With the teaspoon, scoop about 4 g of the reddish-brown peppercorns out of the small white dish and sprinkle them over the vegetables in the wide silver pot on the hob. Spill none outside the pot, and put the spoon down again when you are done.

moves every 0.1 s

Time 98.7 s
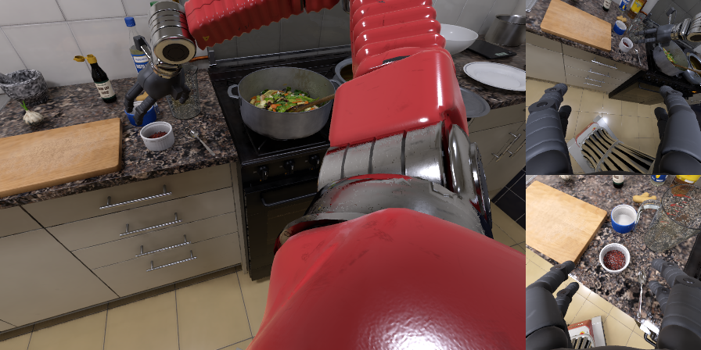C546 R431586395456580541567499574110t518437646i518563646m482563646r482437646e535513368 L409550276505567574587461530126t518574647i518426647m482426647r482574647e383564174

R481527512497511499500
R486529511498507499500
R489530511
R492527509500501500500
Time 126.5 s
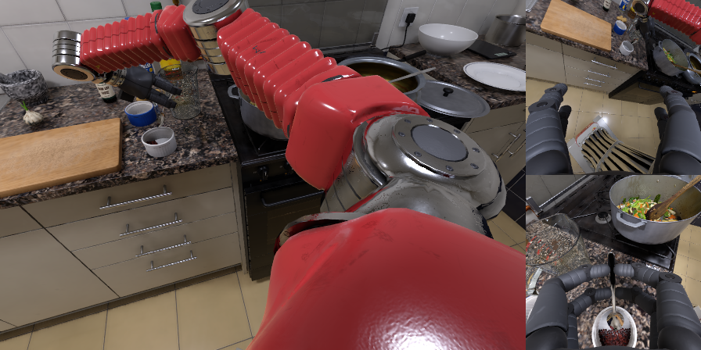C546 R437589413555564554570500428003t518489630i518508630m482509630r482490630e483534362 L409550276505567574587460530126t518574647i518426647m482426647r482574647e383564174

R501498499500500500500
R501500499
R500506500501497500500
R498513500502494500500
R497521500503491499500
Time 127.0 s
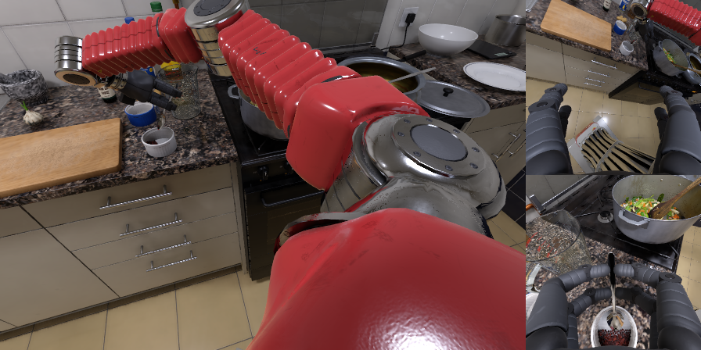C546 R436592413553563556572501431003t518489630i518508630m482509630r482490630e483535362 L409550276505567574587460530126t518574647i518426647m482426647r482574647e383564174

R496526500503490499500
R496526499501492501500
R498523498498495502500
R498515497495498504500
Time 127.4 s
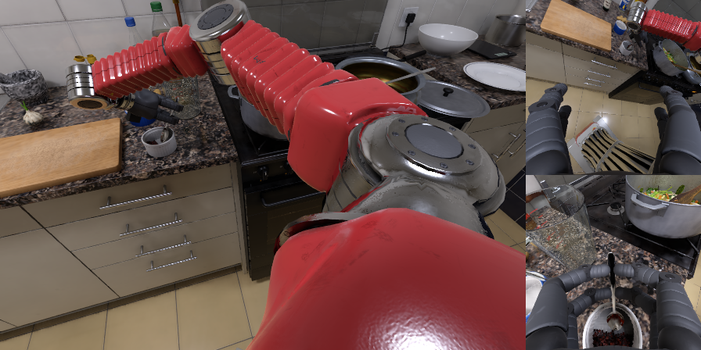C546 R435603413546563563580502439003t518489630i518508630m482509630r482490630e484540363 L409550276505567574587460530126t518574647i518426647m482426647r482574647e383564174

R498511496493499505500
R497507495492500506500
R497505494492500506500
R496504494492500506500
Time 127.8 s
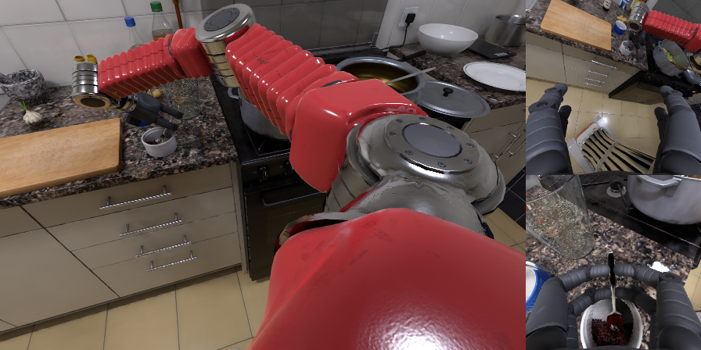C546 R433607411541572556580502440003t518489630i518508630m482509630r482490630e486541364 L409550276505567574587460530126t518574647i518426647m482426647r482574647e383564174

R497503494493500506500
R499502496492500506500
R501501499491500507500
R504502503489500508500
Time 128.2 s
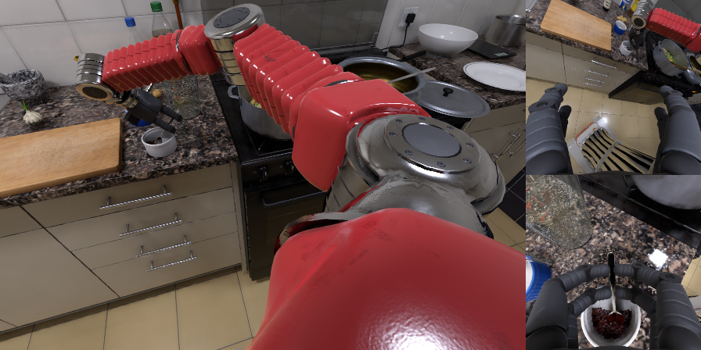C546 R432609409534581547580502439003t518489630i518508630m482509630r482490630e490541366 L409550276505567574587460530126t518574647i518426647m482426647r482574647e383564174

R505502505486500510500
R505502506485500511500
R505500506485500511500
R504498504486500511500
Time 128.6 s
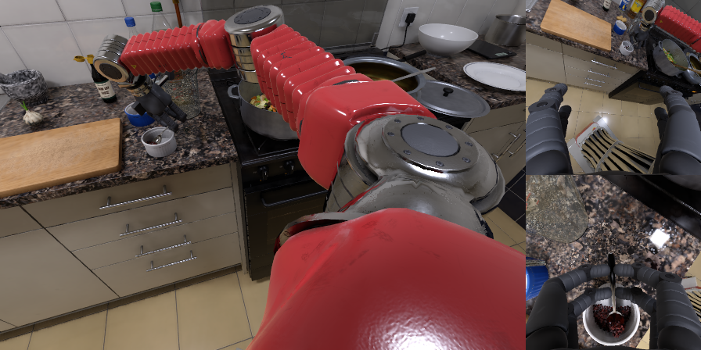C546 R433611411522593530580501439003t518489630i518508630m482509630r482490631e497541368 L409550276505567574587460530126t518574647i518426647m482426647r482574647e383564174

R504495504486500510500
R504491503487501510500
R505488501487503510500
R506486500487505510500
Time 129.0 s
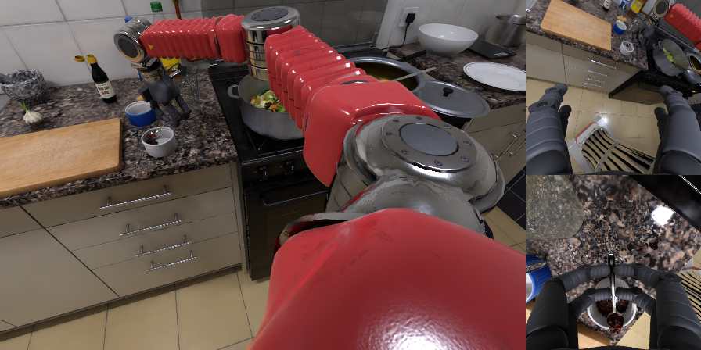C546 R434609412508599511578501438003t518489630i518508630m482509630r482490631e503542370 L409550276505567574587460530126t518574647i518426647m482426647r482574647e383564174

R506485499487505510500
R505487499489504509500
R504490499491504507500
R503494499494502504500
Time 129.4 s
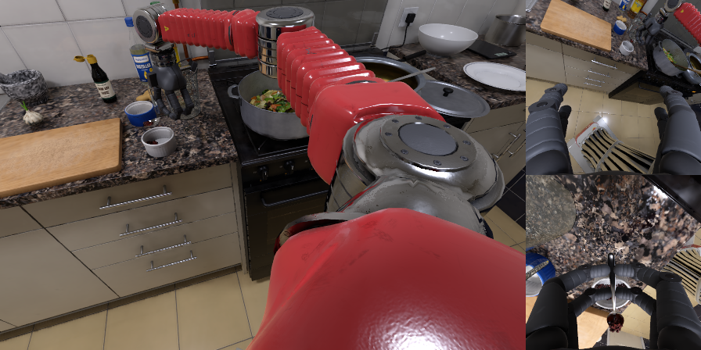C546 R435604411496600495574500433003t518489630i518508630m482509630r482490631e508541371 L409550276505567574587460530126t518574647i518426647m482426647r482574647e383564174

R501496499498501502500
hold
hold
hold
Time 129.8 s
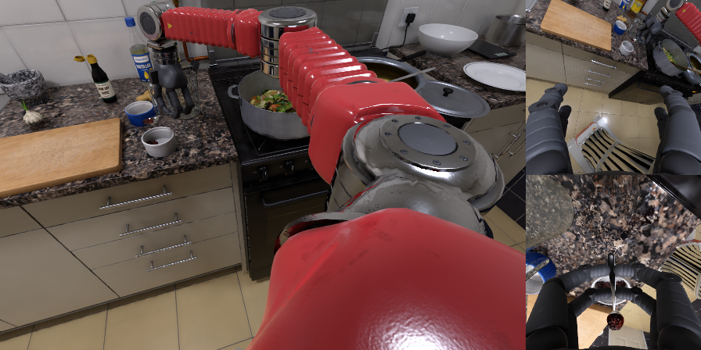C546 R435603411494600493574500432003t518489630i518508630m482509630r482490631e509541371 L409550276505567574587460530126t518574647i518426647m482426647r482574647e383564174

hold
hold
R501499499
hold
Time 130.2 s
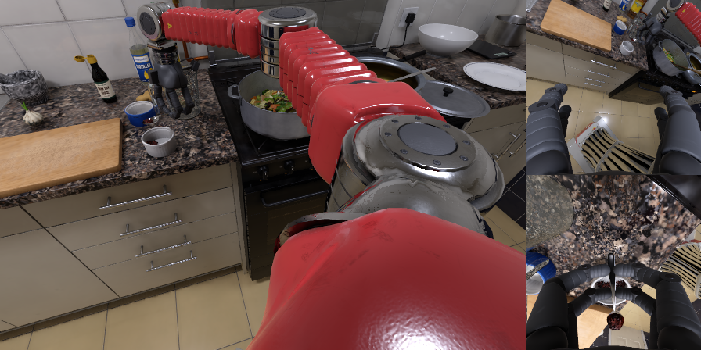C546 R435603411494600493574500432003t518489630i518508630m482509630r482490631e509541371 L409550276505567574587460530126t518574647i518426647m482426647r482574647e383564174

R504497501
R507495502499501500500
R513490504499503501500
R520486507499506502500
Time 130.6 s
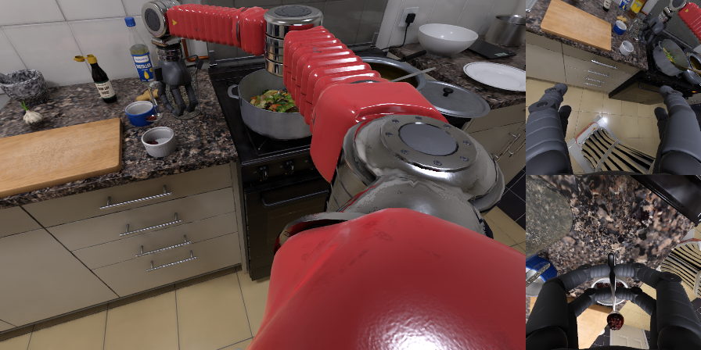C546 R439601412493599492572500430003t518489630i518508630m482509630r482490631e511541372 L409550276505567574587460530126t518574647i518426647m482426647r482574647e383564174

R529482510499507502500
R536479513498508501500
R540479515499509500500
R543481516500510500500
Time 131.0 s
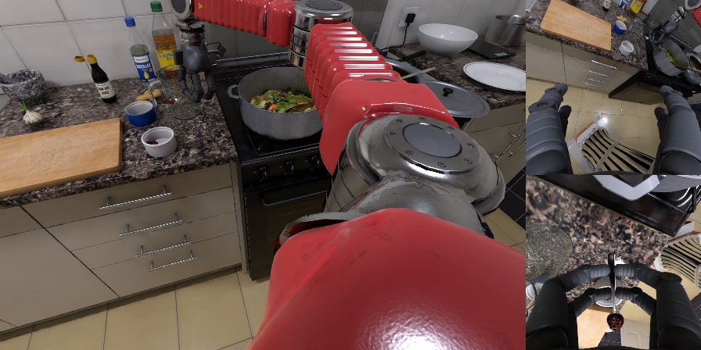C546 R453594418491599492563499422003t518489630i518508630m482509630r482490631e522539373 L409550276505567574587460530126t518574647i518426647m482426647r482574647e383564174

R545483517501510499500
R548484520502510497500
R548486520503509496500
R548488520503509495500
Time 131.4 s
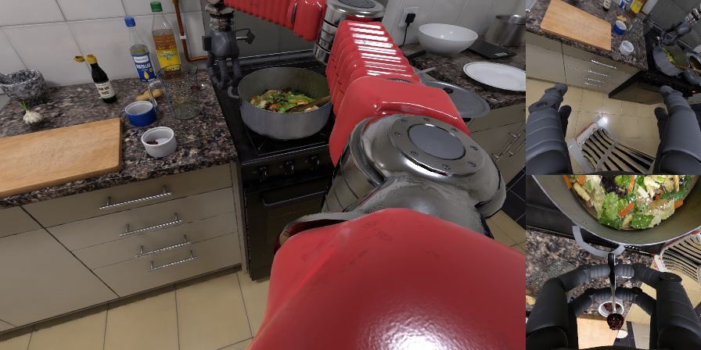C546 R473588426494600496551500414003t518489630i518508630m482509630r482490631e534538372 L409550276505567574587460530126t518574647i518426647m482426647r482574647e383564174

R548491520503509494500
R548493520504509492500
R546494520505507491500
R544493520506506490500
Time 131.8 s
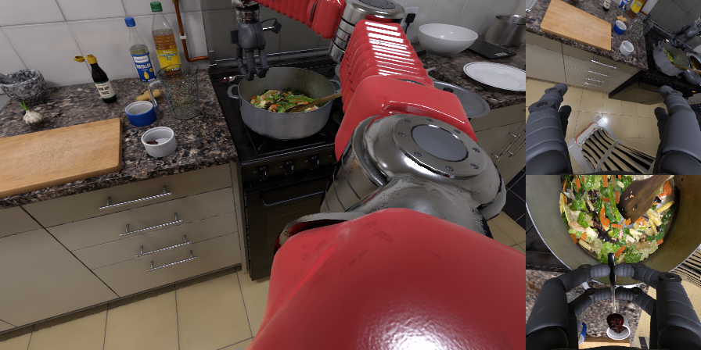C546 R492586435505600502541500409003t518489630i518508630m482509630r482490631e541537371 L409550276505567574587460530126t518574647i518426647m482426647r482574647e383564174

R542492521508505488500
R541491521509504486500
R539490520510502485500
R536490518510501484500
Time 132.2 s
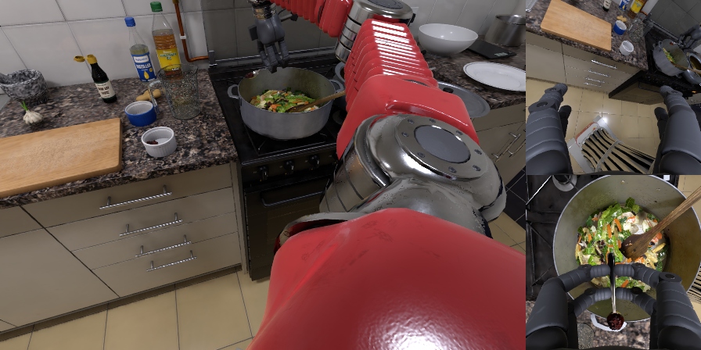C546 R509582444524596514537505407003t518489630i518508630m482509630r482490631e544537371 L409550276505567574587460530126t518574647i518426647m482426647r482574647e383564174

R528490515511500483500e502496499 Le500501500
R522490513511500483500
R513490509510499483500
R507492506509499483500
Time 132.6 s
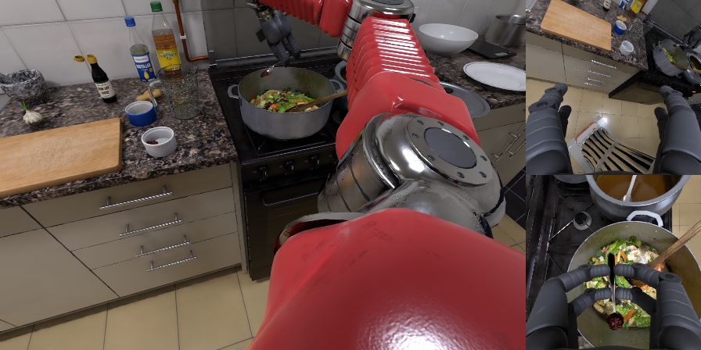C546 R518578449546585528539509408003t518489630i518508630m482509630r482490631e544536371 L409550276505567574587460530126t518574647i518426647m482426647r482574647e383564174

R501493503509498482500
R499494502509498483500
R498494501509498483500
R498495501509498483500
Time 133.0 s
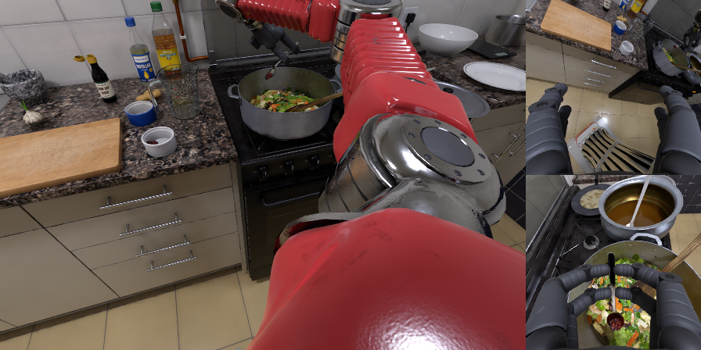C546 R518576450563567539544510411003t518489630i518508630m482509630r482490631e541537371 L409550276505567574587460530126t518574647i518426647m482426647r482574647e383564174

R497496501509498483500
R497497500509498483500
R497498500508498484500
R497498500507498486500i500495498m500495497r500503499
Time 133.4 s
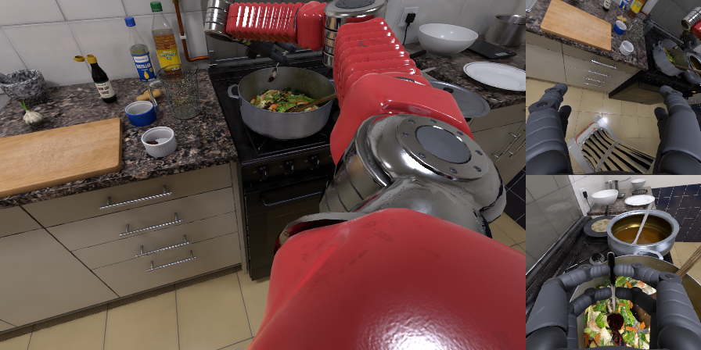C546 R517575451575545548549510413003t518489630i518508630m482509630r482490631e536538372 L409550276505567574587460530126t518574647i518426647m482426647r482574647e383564174

R497497499505499490500
R495496498504499493500
R491494494501500497500
R486491489499502501500
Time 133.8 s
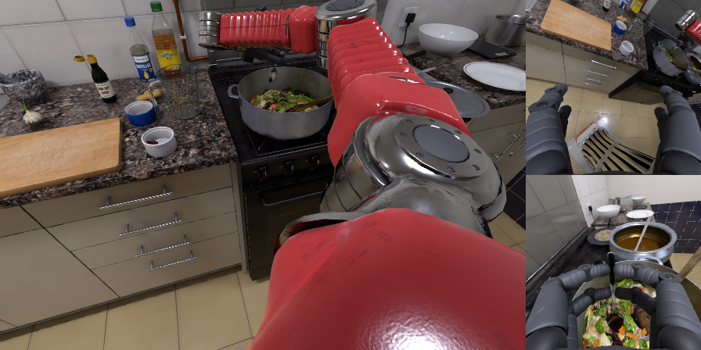C546 R514573450579537550550509414003t518489630i518508630m482509630r482490631e533538372 L409550276505567574587460530126t518574647i518426647m482426647r482574647e383564174

R479487484496503505500
R473486480495504508500e484486500 Le500500499
R468486477494504509500e478474499
R466488476494504508500e475469497
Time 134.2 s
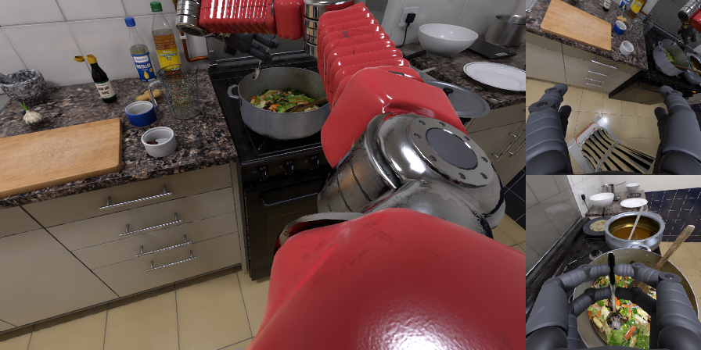C546 R502569441576548543545508411003t518489630i518508630m482509630r482490631e527533372 L409550276505567574587460530126t518574647i518426647m482426647r482574647e383564174

R463491475494504508500e471472496
R462496475494504507500e470480495
R460500475494503507500e469486495
R458502474495502507500e470489494
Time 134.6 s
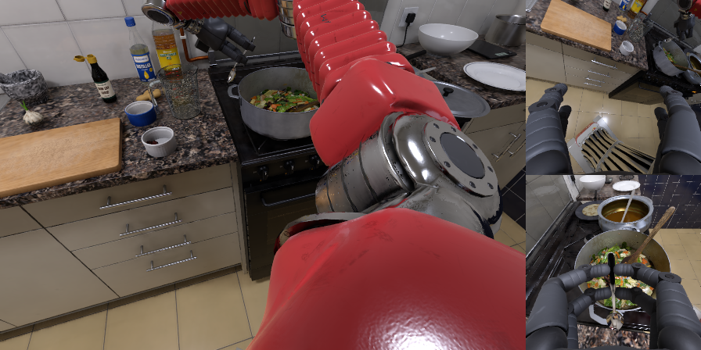C546 R485568431573559535540505408003t518489630i518508630m482509630r482490631e515524370 L409550276505567574587461530126t518574647i518426647m482426647r482574647e383564174

R457506475496501506500e468492493
R460509477496501504500e467498493
R461514478497501503500e467504493
R462517480498500502500e467507492
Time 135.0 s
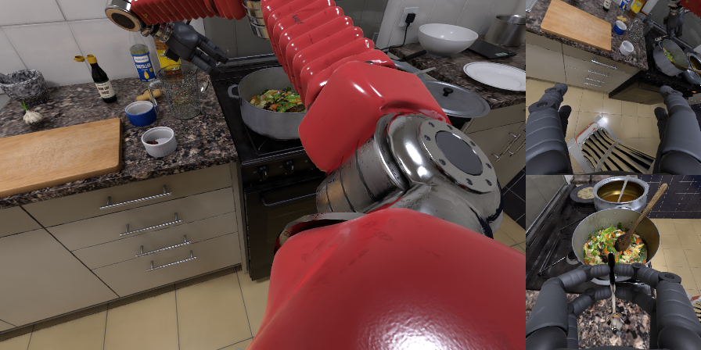C546 R468573421570564531539503408003t518489630i518508630m482509630r482490631e502522368 L409550276505567574587461530126t518574647i518426647m482426647r482574647e383564174

R462519481500499501500
R463520481500498500500
R464521481
R464521482500498501500
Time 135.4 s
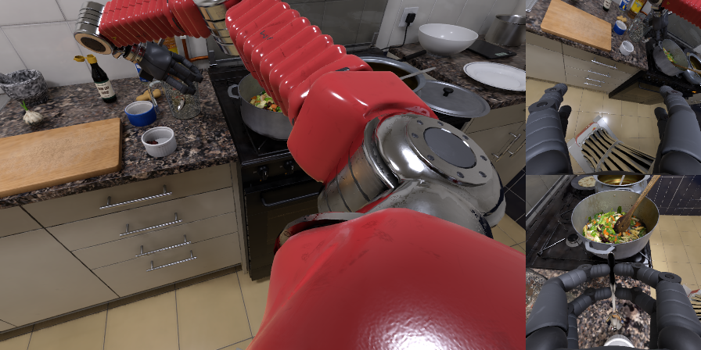C546 R453582414570564532540502409003t518489630i518508630m482509630r482490631e487527363 L409550276505567574587461530126t518574647i518426647m482426647r482574647e383564174

R467518484
R471516485
R478512488500499500500
R486507492
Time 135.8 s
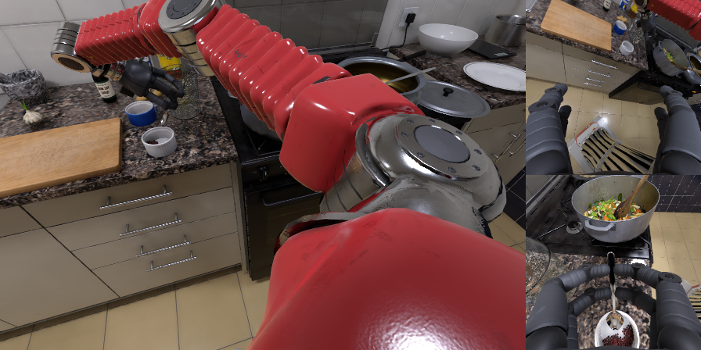C546 R442588408569564534542503409003t518489630i518508630m482509630r482490631e476533357 L409550276505567574587460530126t518574647i518426647m482426647r482574647e383564174

R493502496
Rr500504498
hold
hold
